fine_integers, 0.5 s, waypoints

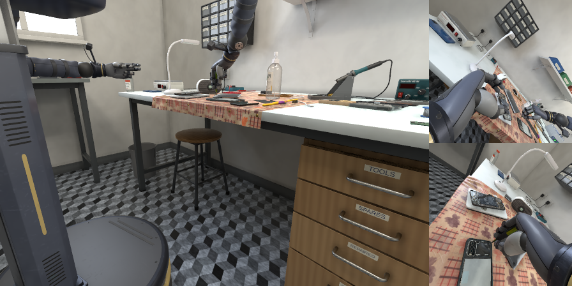R 582 -162 816, 9 14 -99, 50 85 17, 3, tips 15 37 124, 25 55 126, 6 54 125, -10 43 56, -22 42 51. L 470 230 905, 29 -96 0, -96 -29 0, 35, tips 15 -22 124, 24 -72 125, 6 -72 125, -10 -40 66, -22 -39 59. Base. Camera -283 -670 856, 82 49 -29, 52 -86 0
58231,-16240,81582,8191,29709,2448,273,1463,3704,12380,2486,5550,12558,645,5406,12476,-1015,4329,5584,-2189,4201,5079,46977,22967,90482,14223,-10568,14271,3488,1545,-2207,12413,2363,-7196,12524,604,-7195,12531,-975,-3993,6571,-2161,-3853,5926,0,0,0

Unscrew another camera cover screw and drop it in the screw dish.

58159,-16403,80592,3652,30898,2450,0,1567,4469,12190,2294,5040,12361,644,5140,12316,-1015,4371,5523,-2150,4198,5078,47130,22924,90406,14236,-10562,14253,3458,1557,-2207,12440,2359,-7149,12521,601,-7200,12528,-978,-3987,6569,-2138,-3901,5872,0,0,5
